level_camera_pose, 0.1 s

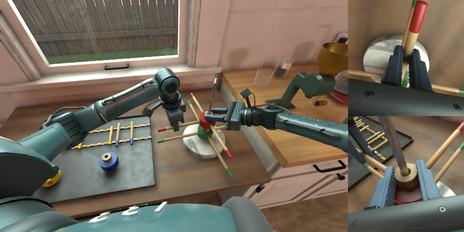R 137 436 446, -84 34 43, 46 1 89, 30. L 5 466 408, 12 99 4, -29 0 96, 11. Base. Head 21 45. Camera 611, 0 71 71, 100 0 0
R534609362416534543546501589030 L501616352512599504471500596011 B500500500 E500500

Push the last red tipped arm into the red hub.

R534611362417535543546500589020 L504616353513599505471499596000 E499500
